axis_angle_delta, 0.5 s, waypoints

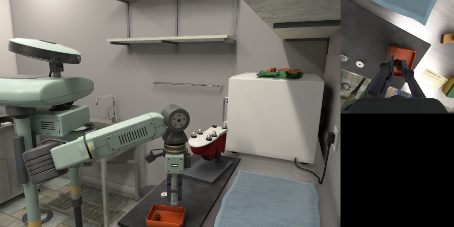R 650 -193 998, 0 1 -100, 18 -98 -1, 16. Base. Camera 779 -895 1406, -19 96 -21, 98 20 0

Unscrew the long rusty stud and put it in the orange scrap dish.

position: -0.3 -1.2 -2.6; rotation: -0.07 0.01 -1.00 0.6; gripper: 0.0
base: 0.0 0.0 0.0
